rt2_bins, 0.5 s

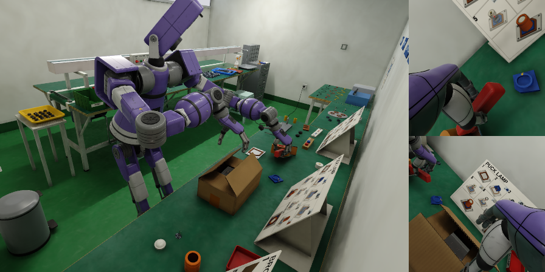R 458 53 1047, 0 0 -100, 94 34 0, 90, tips 15 -6 124, 21 99 126, 4 99 125, -12 100 121. L 578 401 902, 1 16 -99, -100 1 -1, 16, tips 16 -25 124, 19 -56 125, 4 -56 125, -12 -55 121. Base. Camera 846 -718 1522, -50 73 -46, 79 60 8

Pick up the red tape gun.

0 128 128 128 128 128 128 16 128 128 128 128 128 128 128 128 128 128 128 128 128 164 182 163 127 127 251 128 128 128 128 129 128 128 128 128 128 128 128 128 128 128
